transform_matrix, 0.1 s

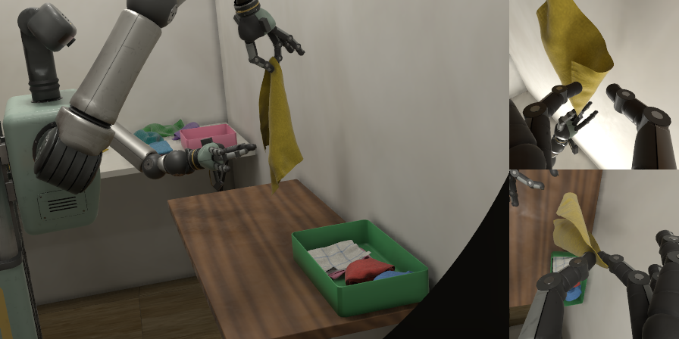R 598 46 455, 35 16 -93, 91 19 37, 0, tips 0 -6 146, 23 78 145, 0 9 148, -23 78 145. L 545 168 218, 70 -69 20, 70 71 0, 29, tips 0 24 145, 23 -102 129, 0 -22 147, -23 -102 129. Base. Camera 53 -1603 686, 27 92 -27, 95 -30 -9
right matrix: -0.236 0.908 0.345 0.598 0.969 0.191 0.158 0.046 0.078 0.372 -0.925 0.455; gripper: 0.000; thumb: 0.000 -0.006 0.146; index: 0.023 0.078 0.145; middle: 0.000 0.009 0.148; ring: -0.023 0.078 0.145
left matrix: 0.143 0.700 0.699 0.545 -0.143 0.714 -0.685 0.168 -0.979 -0.002 0.202 0.218; gripper: 0.029; thumb: 0.000 0.024 0.145; index: 0.023 -0.102 0.129; middle: 0.000 -0.022 0.147; ring: -0.023 -0.102 0.129
base: 0.000 0.000 0.000

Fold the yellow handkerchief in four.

right matrix: -0.203 0.917 0.342 0.600 0.975 0.155 0.160 0.047 0.094 0.366 -0.926 0.455; thumb: 0.000 0.004 0.140; middle: 0.000 -0.008 0.140
left matrix: 0.155 0.682 0.715 0.547 -0.141 0.732 -0.667 0.164 -0.978 0.003 0.209 0.217; thumb: 0.000 0.025 0.145; index: 0.023 -0.103 0.129; middle: 0.000 -0.023 0.147; ring: -0.023 -0.102 0.130
